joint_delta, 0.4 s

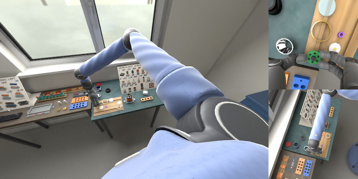R joints 95 18 -120 92 -62 5 -8, 773 -40 22, -2 0 -100, -99 15 2, 33, tips 0 -29 158, 15 26 160, -15 27 160. Torso joints 670. Head -35 46. Camera 124 -49 766, 57 -39 -72, -57 -82 0

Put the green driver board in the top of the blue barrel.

R546577493594493500488485t500501499i500498499m500499499 E501500
